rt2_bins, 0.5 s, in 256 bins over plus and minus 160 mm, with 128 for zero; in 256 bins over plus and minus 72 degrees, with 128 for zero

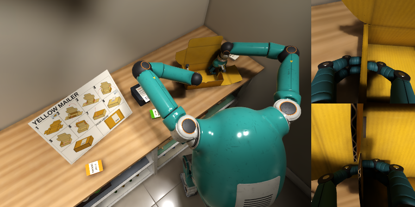R 560 -131 4, 11 0 -99, -3 100 0, 0, tips 0 -10 127, 12 5 130, -12 5 129. L 533 94 30, 67 -1 -74, -1 -100 0, 8, tips 0 14 129, 12 -10 129, -12 -10 129. Base. Camera -214 411 976, 52 -9 -85, -17 -98 0

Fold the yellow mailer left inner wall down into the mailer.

0 128 128 128 128 128 128 255 128 128 128 128 128 128 128 128 128 130 128 120 128 128 128 255 128 127 127 128 129 127 128 129 128 128 128 128
